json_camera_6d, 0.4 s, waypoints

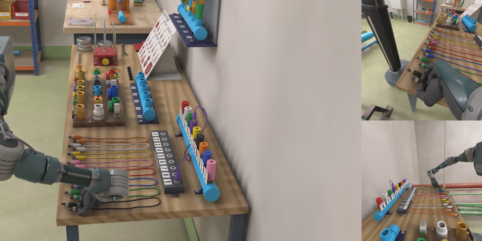R -311 277 1473, -54 79 30, -16 -44 88, 1, tips 18 35 106, 18 58 109, 6 43 67, -10 40 60, -21 40 54. Base. Camera 915, 5 -90 -44
{"arm": {"position": [-0.311, 0.277, 1.473], "rotation": [-0.828, -0.426, -0.365, -0.163, -0.441, 0.883], "gripper": 0.001, "thumb": [0.018, 0.035, 0.106], "index": [0.018, 0.058, 0.109], "middle": [0.006, 0.043, 0.067], "ring": [-0.010, 0.040, 0.060], "little": [-0.021, 0.040, 0.054]}, "base": [0.000, 0.000, 0.000]}

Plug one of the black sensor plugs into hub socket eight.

{"arm": {"position": [-0.308, 0.264, 1.467], "rotation": [-0.837, -0.412, -0.360, -0.163, -0.441, 0.883], "gripper": 0.000, "thumb": [0.022, 0.063, 0.085], "index": [0.025, 0.031, 0.087], "middle": [0.007, 0.044, 0.063], "ring": [-0.010, 0.041, 0.057], "little": [-0.021, 0.041, 0.052]}, "base": [0.000, 0.000, 0.000]}
